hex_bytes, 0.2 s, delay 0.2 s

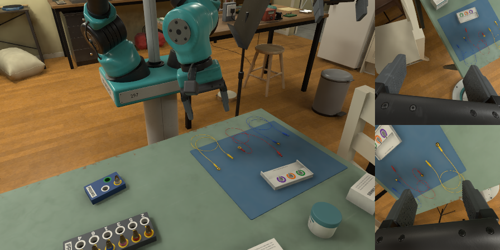R 42 305 541, 24 97 -8, -97 24 -3, 75. L 408 141 748, -4 76 -65, -99 6 13, 94. Camera 1251, -1 55 84, 100 2 0

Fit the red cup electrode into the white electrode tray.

7D96E292A7427EA551415800800800800800800000
